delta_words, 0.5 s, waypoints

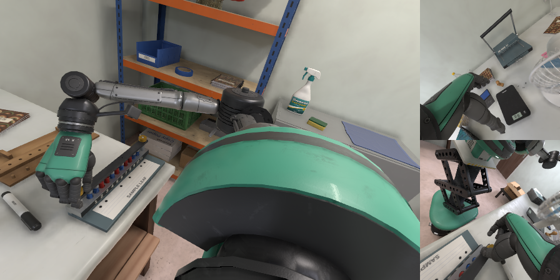R -190 381 274, 2 100 -1, 10 -2 -99, 17, tips 14 22 125, 15 65 125, 6 44 74, -10 40 66, -21 39 59. L -470 91 -188, 0 100 0, 95 0 -32, 96, tips 15 12 123, 21 -106 124, 4 -106 125, -13 -107 122, -28 -104 102. Base. Head -72 30. Camera 1222, 12 55 83, 98 -22 0

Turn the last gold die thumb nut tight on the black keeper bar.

R left 6 up 1 away 28 tipaway 0 close 6t501506499i500500501m500499500r500500499l500500500 L right 1 up 1 near 1 tipaway 0 B499500500 E500500
